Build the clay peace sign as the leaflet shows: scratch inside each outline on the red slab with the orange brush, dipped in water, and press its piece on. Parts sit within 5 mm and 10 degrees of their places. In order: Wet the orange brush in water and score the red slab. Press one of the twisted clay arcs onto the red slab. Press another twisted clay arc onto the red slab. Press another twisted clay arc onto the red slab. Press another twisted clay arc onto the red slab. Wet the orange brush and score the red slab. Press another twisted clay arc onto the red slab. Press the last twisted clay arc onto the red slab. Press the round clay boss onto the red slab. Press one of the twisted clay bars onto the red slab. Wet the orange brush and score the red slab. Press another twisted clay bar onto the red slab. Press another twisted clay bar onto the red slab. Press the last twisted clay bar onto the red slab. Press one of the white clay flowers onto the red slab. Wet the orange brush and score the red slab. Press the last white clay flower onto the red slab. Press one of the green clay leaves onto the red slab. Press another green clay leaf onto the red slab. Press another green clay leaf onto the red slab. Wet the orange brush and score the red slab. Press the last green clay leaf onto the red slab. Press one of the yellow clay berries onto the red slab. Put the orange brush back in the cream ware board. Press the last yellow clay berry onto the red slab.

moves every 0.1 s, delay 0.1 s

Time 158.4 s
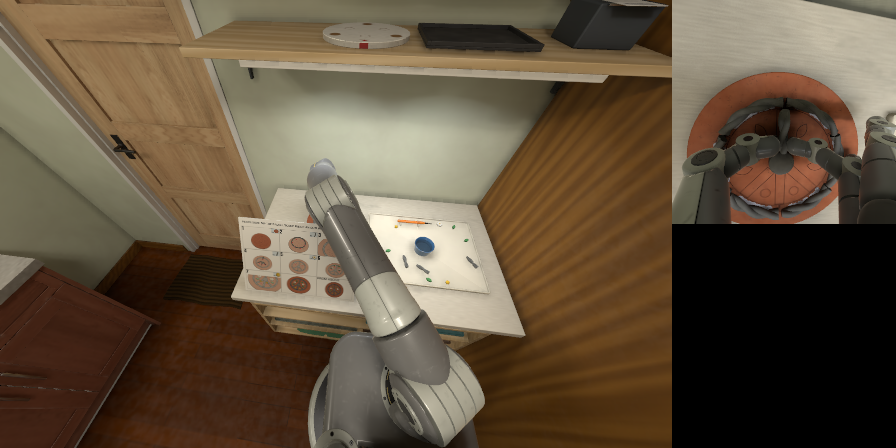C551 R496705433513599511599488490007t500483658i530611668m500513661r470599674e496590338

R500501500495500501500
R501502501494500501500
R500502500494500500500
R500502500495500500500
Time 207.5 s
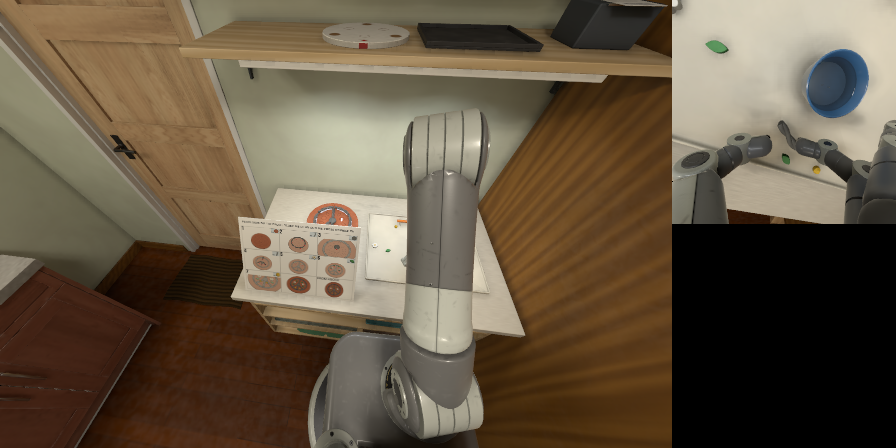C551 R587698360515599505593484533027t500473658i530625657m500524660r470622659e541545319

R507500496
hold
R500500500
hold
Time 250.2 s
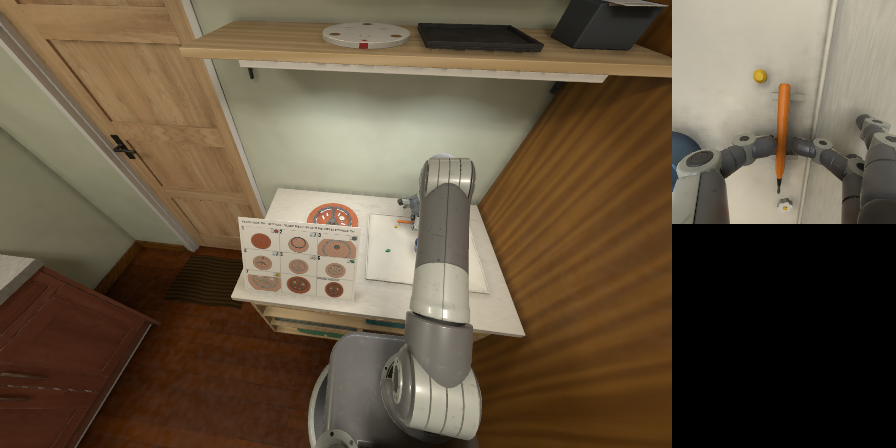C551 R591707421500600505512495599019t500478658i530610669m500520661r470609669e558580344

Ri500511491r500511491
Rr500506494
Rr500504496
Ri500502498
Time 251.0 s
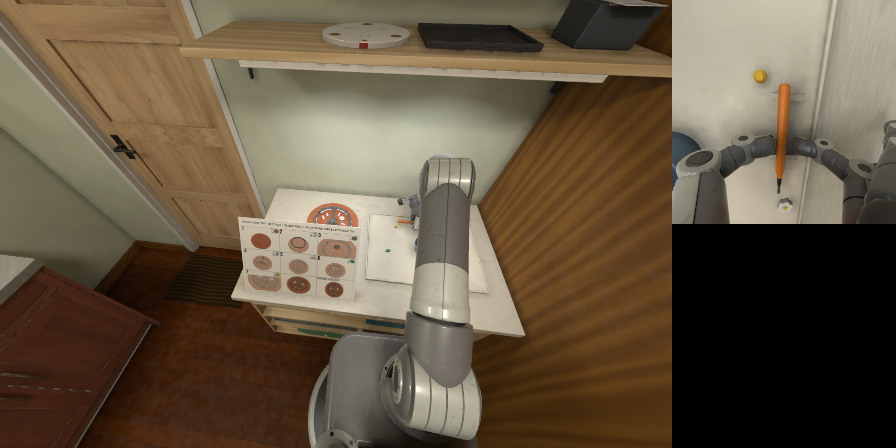C551 R591707421500600505513495599019t500478658i530624657m500520661r470624657e558580343

R506481499501496499500t500495500m500505500
R513480499501491500500
R525486499501483500500
R536494499502476500500
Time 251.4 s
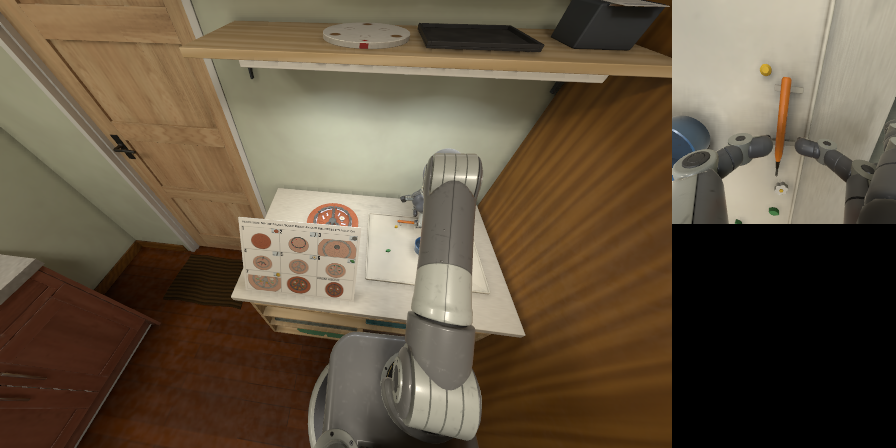C551 R595699421500600506502494600028t500473658i530625657m500524661r470624657e562576341

R543499498502471501500
R546500498503468501500
R543500498503471501500
R535500498502477501500
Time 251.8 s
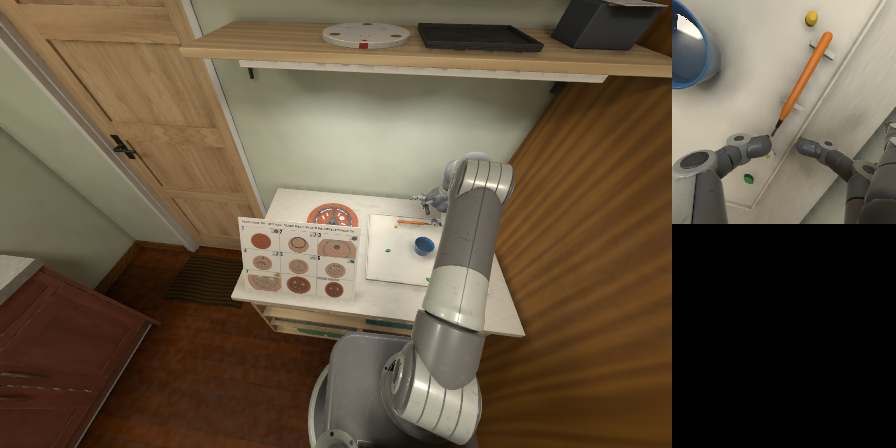C551 R614698420496600509458490590029t500473658i530625657m500525661r470624657e579581337

R523499499501484501500
R513500499501490501500
R506500500
hold
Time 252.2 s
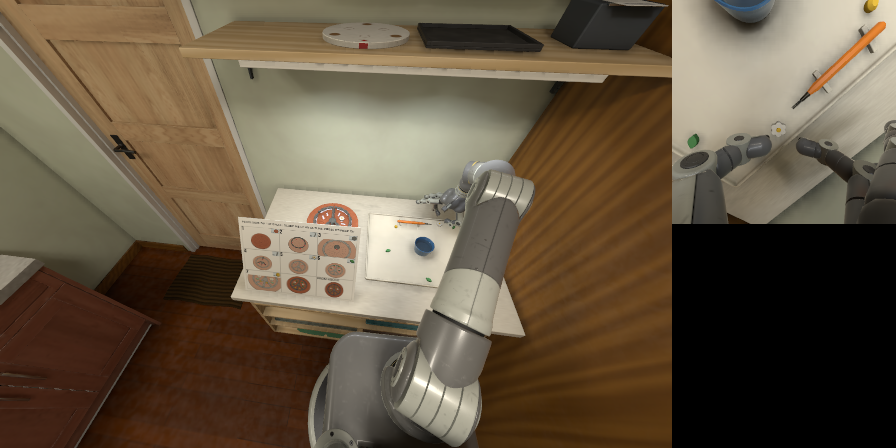C551 R623698419492599510440488579029t500473658i530625657m500525661r470624657e585585335

R500500500
hold
hold
hold
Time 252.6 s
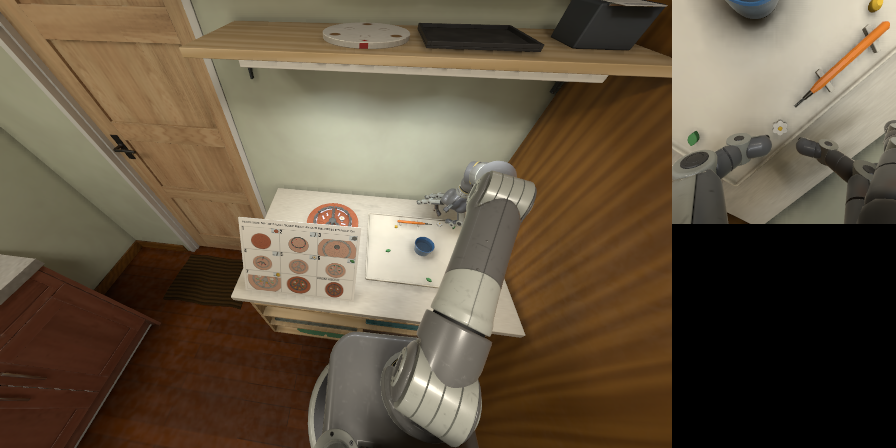C551 R623698419492599510440488579029t500473658i530625657m500525661r470624657e585585335

hold
hold
hold
R499500500
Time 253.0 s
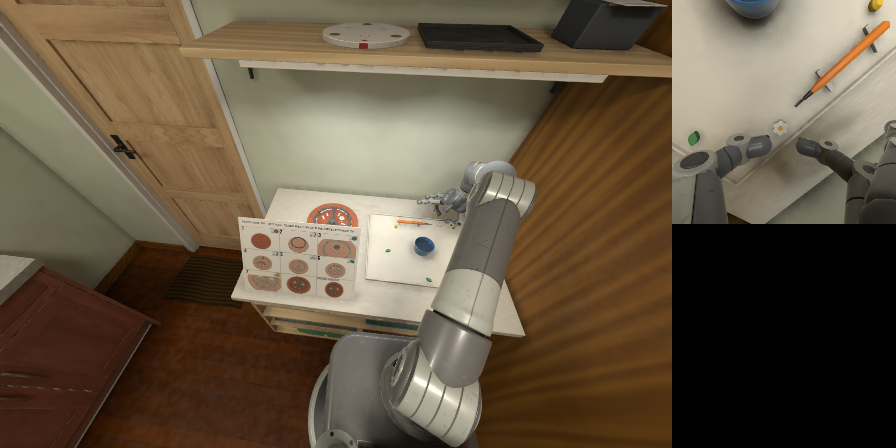C551 R623698419492599510440488579029t500473658i530625657m500525661r470624657e585585335

hold
hold
hold
R499505500500499500500
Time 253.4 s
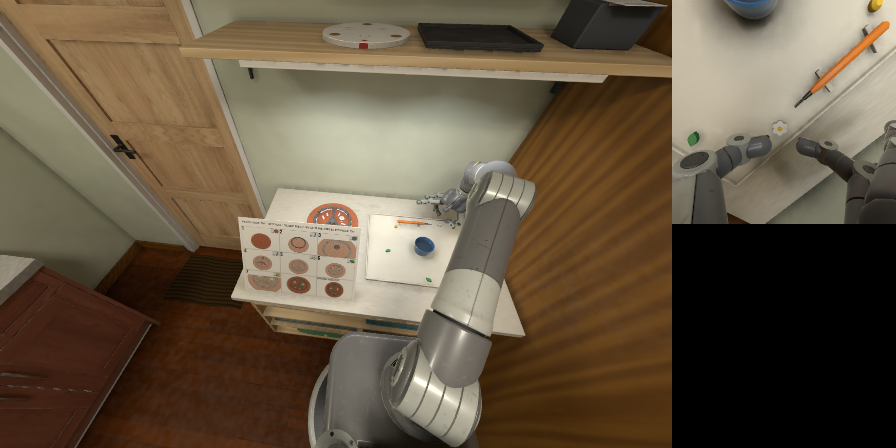C551 R623698419492599510440488579029t500473658i530625657m500525661r470624657e585585335

R499512500
R500519500
R500521500
R500516499
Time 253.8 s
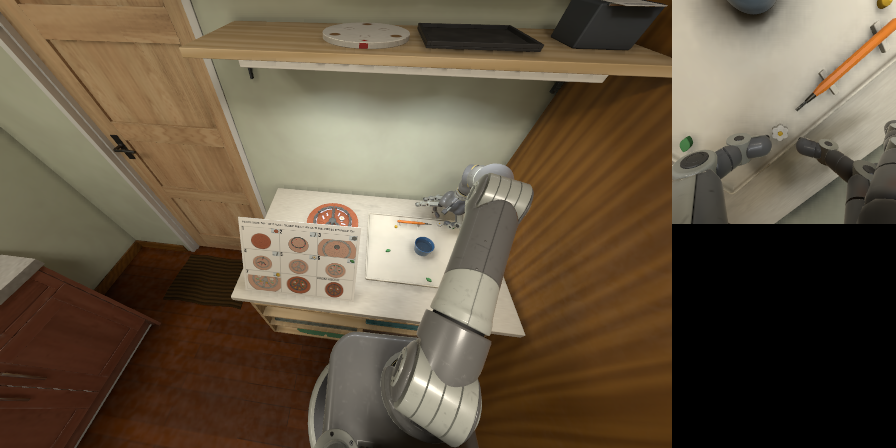C551 R622704419492599509439488579029t500473658i530625657m500525661r470624657e586589337

R500509500
hold
hold
Rt500506500m500495500
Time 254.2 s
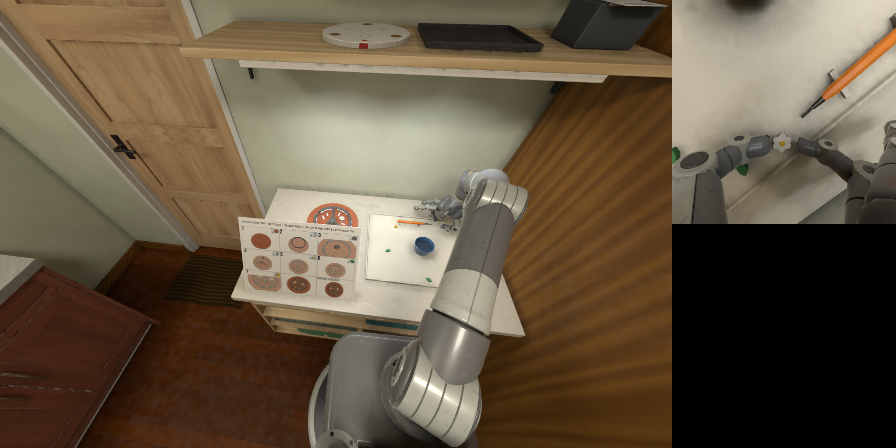C551 R622708419492599510439488579029t500473658i530625657m500525661r470624657e586591337

R500500499m500494500
Rt500506500
Rt500504500m500494500
Rt500503500m500494500
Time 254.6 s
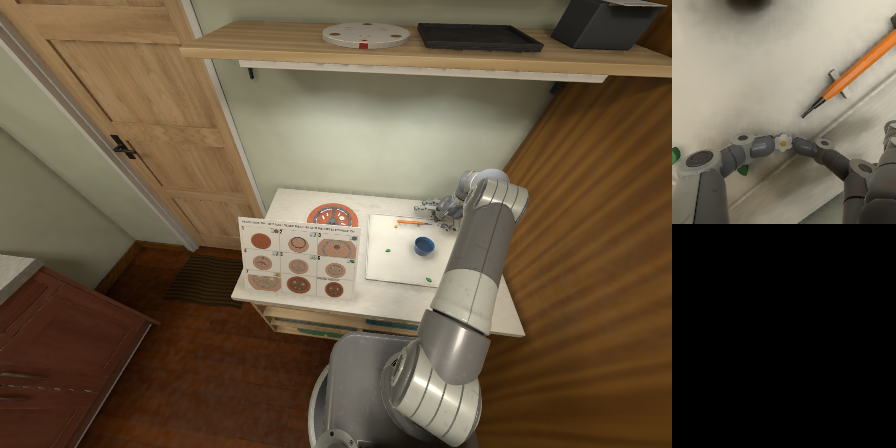C551 R622708419492599510439488579018t500478658i530625657m500519661r470624657e586590337

Rt500499500m500499500
Rt500500498i500499502m500496497r500499501
Rt500501498i500494505m500495496r500495504
Ri500493506r500493506
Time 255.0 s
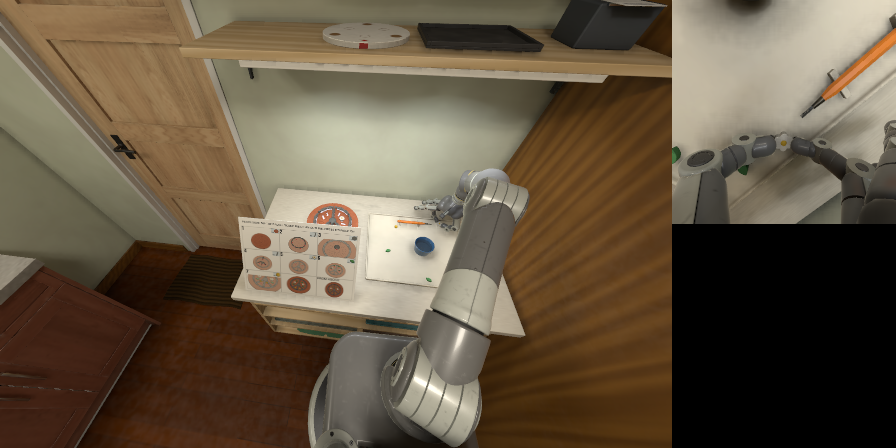C551 R622708419492599510439488579017t500478658i530625657m500518661r470624657e586590337

Rt500504499i500490508m500494498r500492506
Ri500495504r500492506
Ri500498502r500492506
Rm500494497r500492505
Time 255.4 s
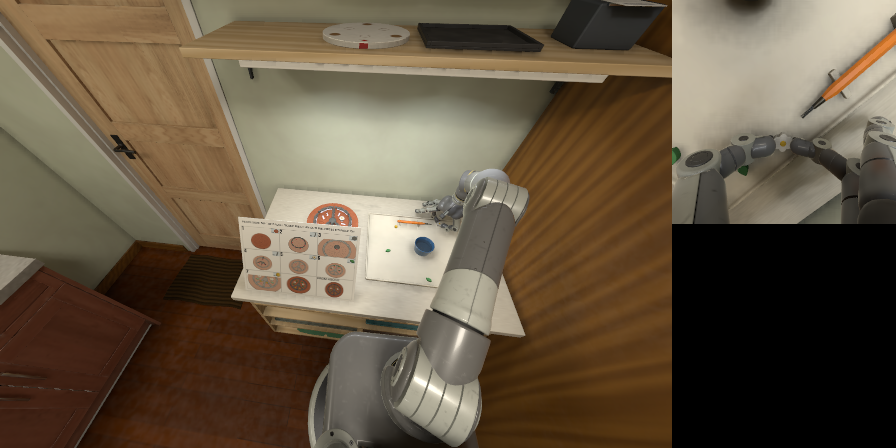C551 R622708419492599510439488579016t500478658i530611668m500518661r470615664e586590337

Rt500503498r500492505
Ri500499500r500492505
R500499500
R500494500i500497502r500495503
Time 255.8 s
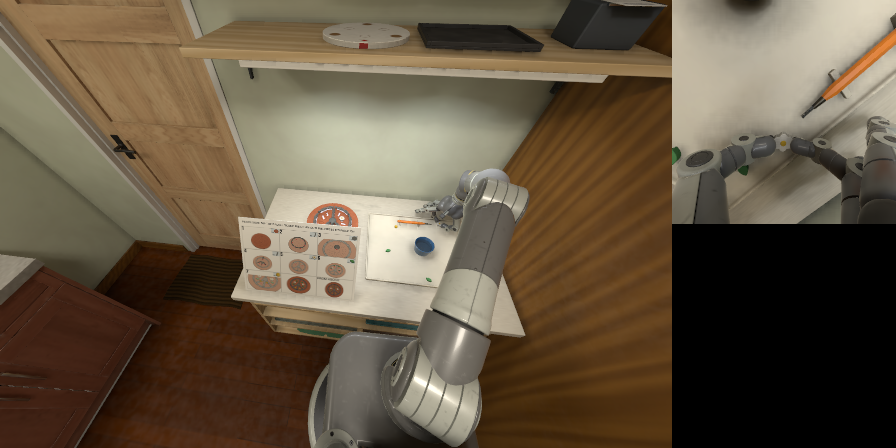C551 R622708419492599510439488579016t500478658i530611668m500518661r470606670e586590337

R499487500i500494503r500495503
R493480501500498500500
R484478501500495500500
R470484502500492499500i500495503
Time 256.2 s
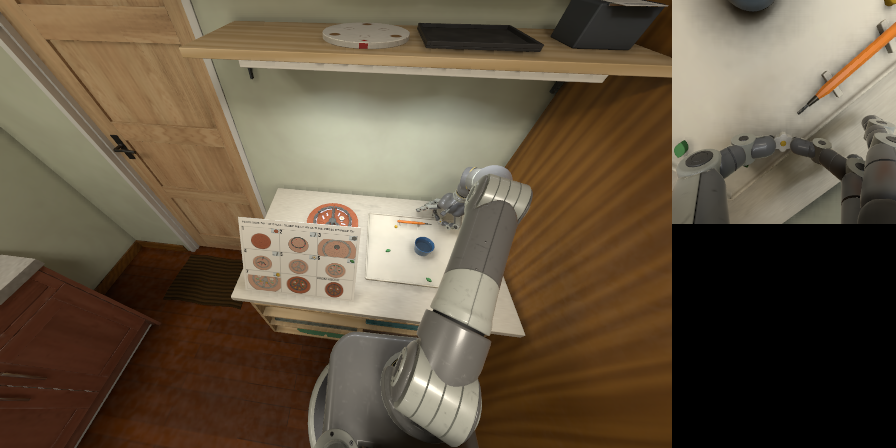C551 R620701419492599510438488577016t500478658i530604671m500518661r470600674e584584336

R457493503499488499500
R448499504499486500500
R444501504499485500500e474489506
R444500504499484499500
